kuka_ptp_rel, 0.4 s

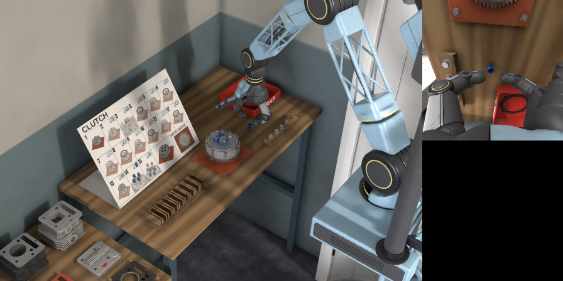R joints 11 33 -4 111 6 34 -22, 664 -147 48, 4 1 -100, 100 5 4, 27, tips 0 -26 158, 30 125 157, 0 24 160, -30 123 159. Torso joints 487. Base. Camera -359 1367 1486, 47 -60 -65, -78 -63 1

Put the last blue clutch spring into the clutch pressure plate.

PTP_REL {A1 0.01, A2 0.28, A3 -0.13, A4 0.09, A5 0.07, A6 -0.45, A7 0.21}
GRIP(26.8)
